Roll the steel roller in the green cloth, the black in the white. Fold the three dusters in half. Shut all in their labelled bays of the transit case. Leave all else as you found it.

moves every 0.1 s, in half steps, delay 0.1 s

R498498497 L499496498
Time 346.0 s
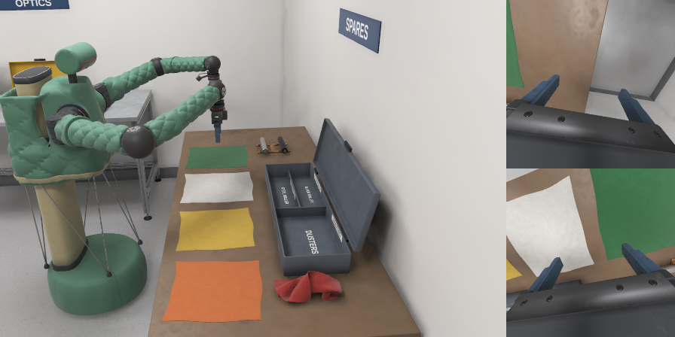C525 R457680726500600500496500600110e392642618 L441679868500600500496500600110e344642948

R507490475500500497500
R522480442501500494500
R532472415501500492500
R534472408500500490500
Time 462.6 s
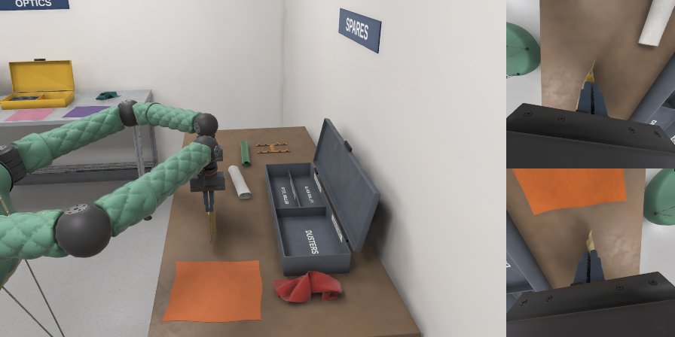C525 R461686570500600500400500490003e401632457 L455686628499600500600501510003e360643711

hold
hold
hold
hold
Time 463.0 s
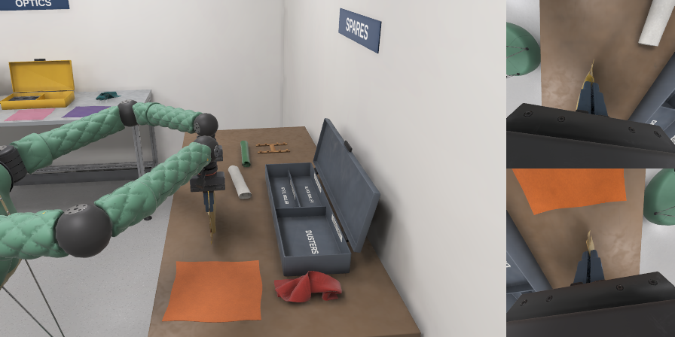C525 R461686570500600500400500490003e401632457 L455686628499600500600501510003e360643711

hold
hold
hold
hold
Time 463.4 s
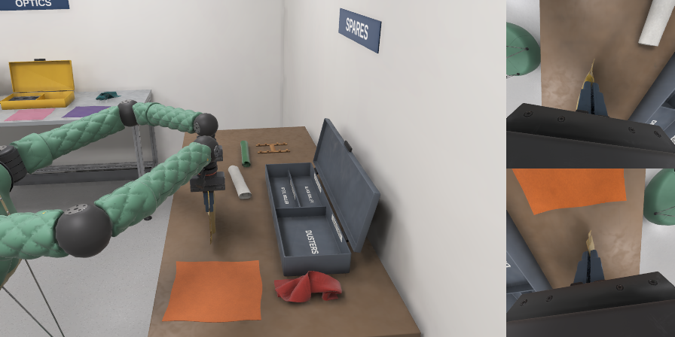C525 R461686570500600500400500490003e401632457 L455686628499600500600501510003e360643711

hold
R493500498500500497500 L493500498499502496500
R488506497501500494500e501502502 L489504498500502493500
R478514494502500489500 L480514497501500487500
R471520494503500483500 L471520494503500483500
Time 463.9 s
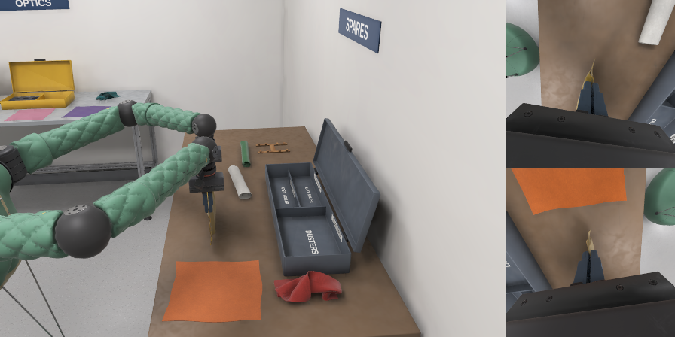C525 R460687570502600500400502490003e401631456 L454687628502600499600498509003e358644713

R462526493502502479500 L464526494503502478500
R456528495501502474500 L459528495503502473500
R451530494501502472500 L454530494501502472500e460518534
R452526496503500473500 L454526494501502472500
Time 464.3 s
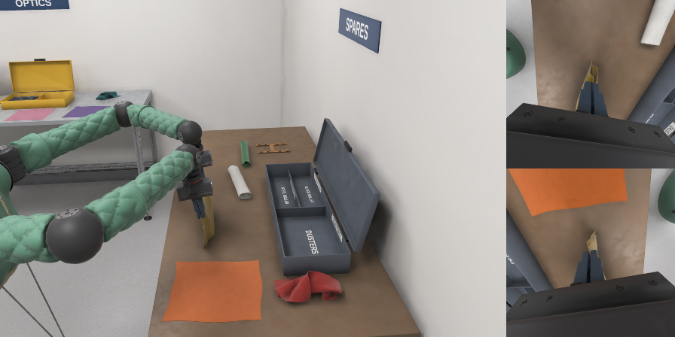C525 R453693569517599501402517491003e399631450 L447693628517598501598482508003e351647719

R454526494503500473500 L456528495501500472500
R456528495503500473500 L458530496503500473500
R456532498501500472500e498506491 L458532496503500473500
R458534496501500472500e501510494 L456532498503500473500
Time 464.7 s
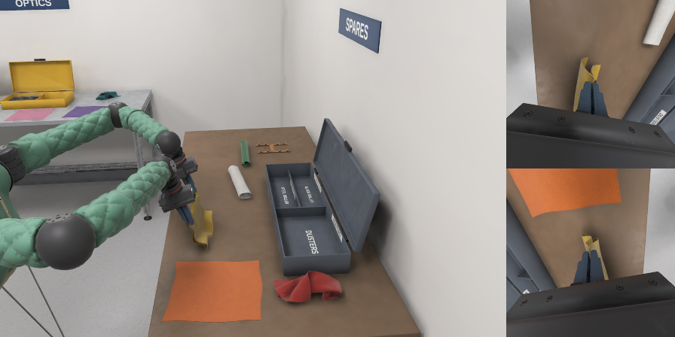C525 R443699568536593503407536492003e397631444 L438699627537593503593463507003e342650726

R456532498503500473500e503512500 L456532498503500473500
R456532495503500473500 L458530496503500473500
R456532495503500473500 L458530496501500472500
R458530496503500473500 L458530496501500472500
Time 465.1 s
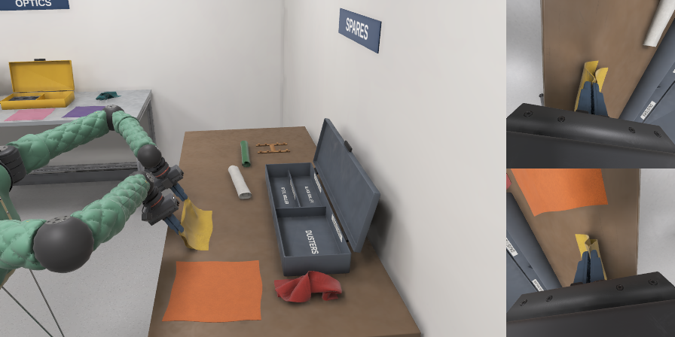C525 R434707568554584504416555493003e397631443 L429707627555584504583445507003e334655732

R456530498501500472500 L458530496503500473500
R455532496501500472500 L456530498503500473500
R456532498501500474500 L456530498503500473500
R458528496502500476500e515526527 L459528498502500476500e481526511
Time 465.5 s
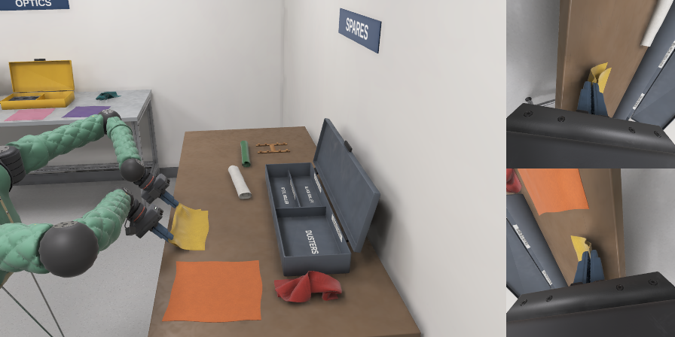C525 R425714568570571506429570494003e398636445 L421714626570571505571430506003e327662735

R460524497502500479500 L463524497503500480500
R468518496501500484500 L469516498501500484500
R479512498500502490500 L478510497502500489500
R486506498500502493500 L486506498500500493500
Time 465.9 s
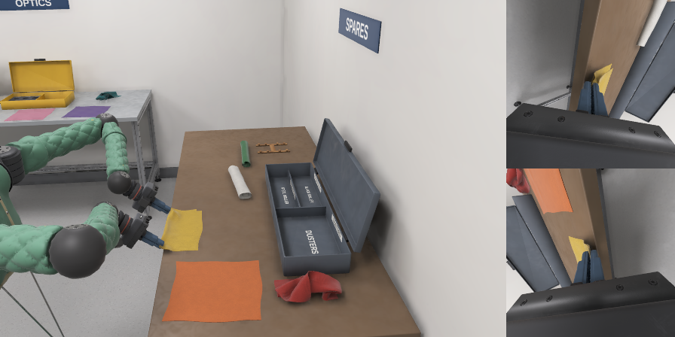C525 R418719567580560507440580495003e401640450 L413719626580560506560420505003e322667737

R493502498 L493502498500500497500
hold
hold
hold
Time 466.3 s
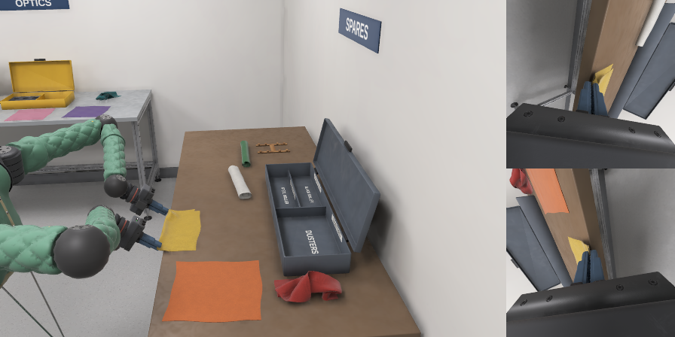C525 R416720567582558506443582495003e402642451 L412720626581558506557418504002e321668738

R499496498502500499521 L499496498500500500522
hold
R499498498
hold
hold
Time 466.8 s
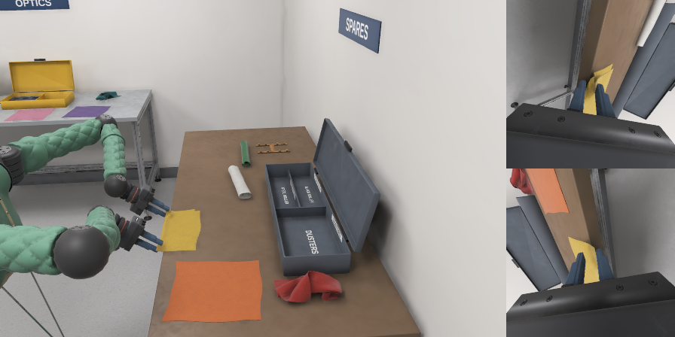C525 R416720567582557506443582495024e402642451 L412720626581558506558418505024e321668738

hold
R499496498500500500518 L499498498502500499518
hold
L499496498500500500500
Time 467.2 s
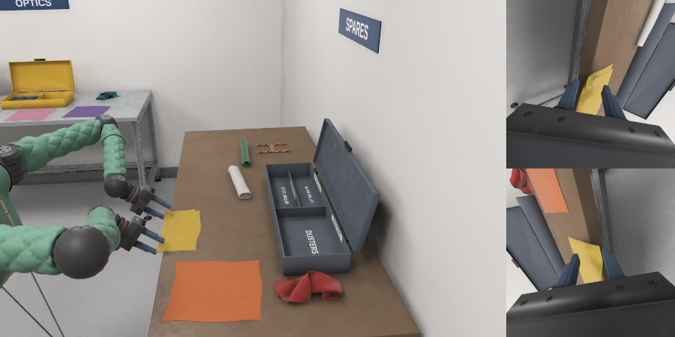C525 R416720567582557506443582495042e402642451 L412720626582557506557418504042e322668738

hold
hold
L496498498
R496498498
R493498498500500503500 L493496498500500503500
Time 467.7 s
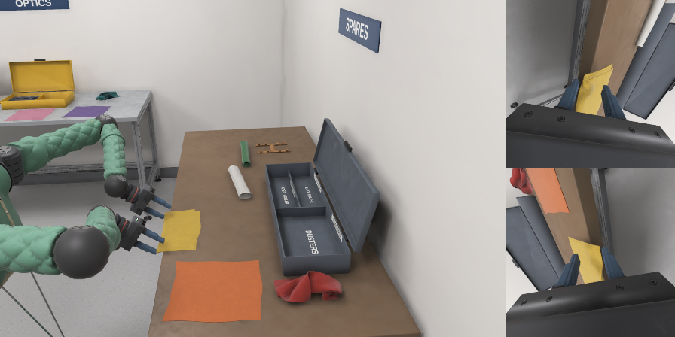C525 R416720567582557506443582495042e402642451 L412720626582558506557418504042e321668738

R489496498499500508500 L489494498499500508500
R483492497499500513500 L483492497499500513500
R482478496499500518500e493484488 L485478496499500518500
R490454493498500524500e485464473 L491454492499500526500
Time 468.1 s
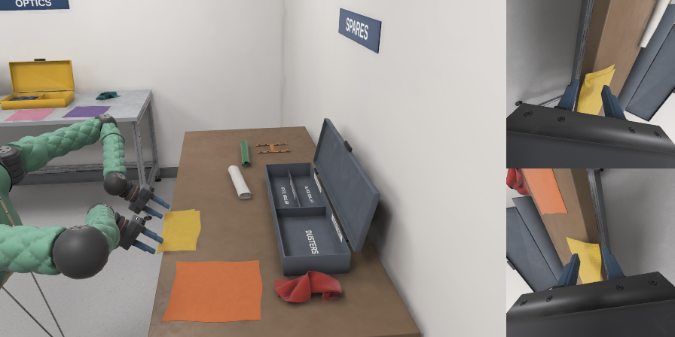C525 R414720567578563506437578495042e401640450 L409720626577563506563422505042e321666738

R505442479499500528500e475458449 L506440478499500528500
R525444457500500530500e463468430 L527444455499500528500
R544454438499502528500 L544454435499502528500
R551466428499502526500 L554466425500502527500
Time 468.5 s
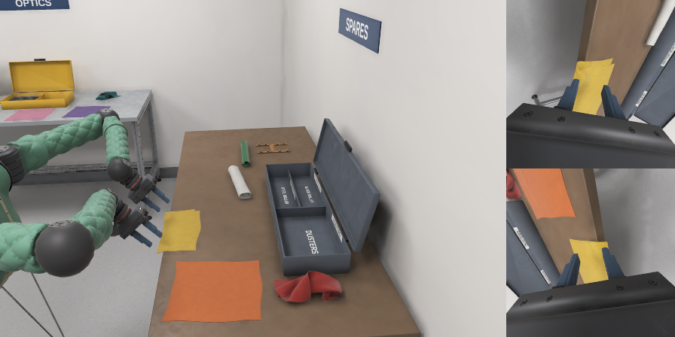C525 R415710563566575505425566494042e396633440 L411710622566575505575434506042e328659735

R552472425499500526500 L556472424499502526500e605472430
R552474425499500523500 L554472425498502524500e597470429
R552472425499502523500 L554472425498502521500
R552474425498502521500 L554474425498502521500
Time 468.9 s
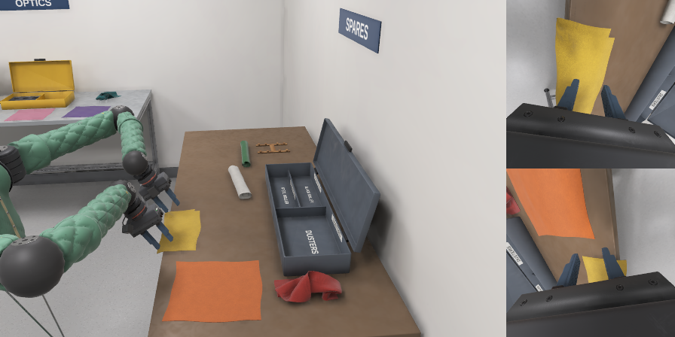C525 R427704548551586504414551494042e387631423 L423704607550587503586450505042e349652722

R552478422498502521500e470502455 L555478423498500521500
R552482422498502521500e473504460 L555482423500500520500
R552484419500502520500e476512463 L555484420500502520500
R551488421500502520500e481516471 L555488423499502518500
